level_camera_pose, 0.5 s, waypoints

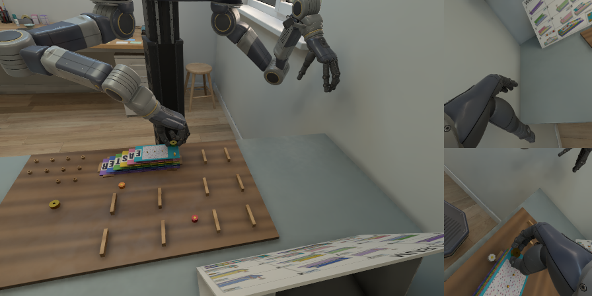R -121 439 575, 0 100 0, 91 0 42, 16, tips 15 32 124, 24 62 125, 7 65 125, -10 40 66, -21 39 60. L 332 279 746, 3 100 -3, -56 4 83, 96, tips 15 12 123, 21 -106 124, 4 -106 125, -13 -107 122, -28 -104 102. Base. Camera 1311, 5 62 79, 100 -8 0
R470610394500600500591500542016t500500500i500500500m500500500r500500500l500500500 L583570436503600497444504583096t500500500i500500500m500500500r500500500l500500500 B500500500

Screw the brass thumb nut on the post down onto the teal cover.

R470610394499600499597501476000t501511496i499494498m499492498r500501495l501501495
